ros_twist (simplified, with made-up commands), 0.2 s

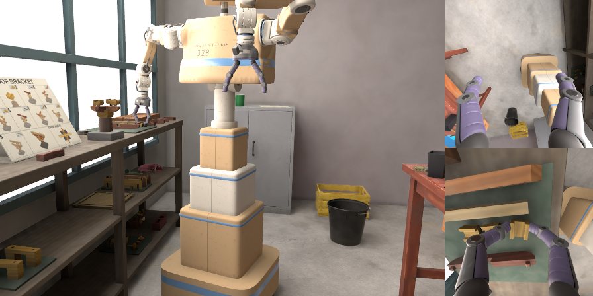R -116 -595 857, 1 -8 -100, -11 99 -8, 27, tips 0 -21 145, 0 23 146. L 410 272 1066, 0 0 -100, 0 -100 0, 126, tips 0 75 146, 0 -74 147. Base. Camera 1616 779 1078, -89 -43 -17, -44 90 1

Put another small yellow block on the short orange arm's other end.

right_twist: {linear: {x: 0.052, y: 0.000, z: 0.125}, angular: {x: 0.00, y: 0.00, z: -0.22}}
right_gripper: {position: 0.012}
right_thumb: {thumb_x: 0.000, thumb_y: 0.006, thumb_z: -0.003}
right_index: {index_x: 0.000, index_y: 0.000, index_z: 0.000}
left_twist: {linear: {x: 0.000, y: 0.000, z: 0.000}, angular: {x: 0.00, y: 0.00, z: 0.00}}
left_gripper: {position: 0.126}
left_thumb: {thumb_x: 0.000, thumb_y: 0.000, thumb_z: 0.000}
left_index: {index_x: 0.000, index_y: 0.000, index_z: 0.000}
cmd_vel: {linear: {x: 0.000, y: 0.000}, angular: {z: 0.00}}
